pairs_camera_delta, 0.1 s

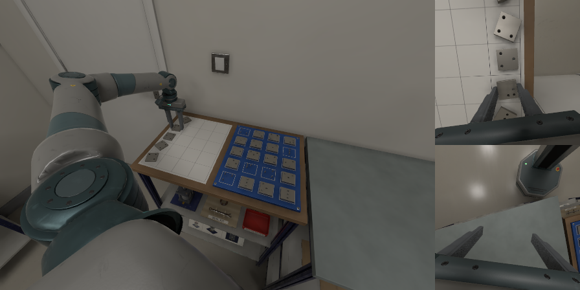R 571 222 241, 0 71 70, -72 -48 49, 128. L -226 -103 911, 1 71 70, -97 -16 17, 50. Base. Head 44 44. Camera 580, 0 -71 -70

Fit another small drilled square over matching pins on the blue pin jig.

R: position x=+0 y=+0 z=+0 rotation rx=+0.1 ry=+0.0 rz=+0.0 | L: position x=+1 y=-10 z=-10 grip=-10 | base forward=+0 left=+0 turn_left=+0.0
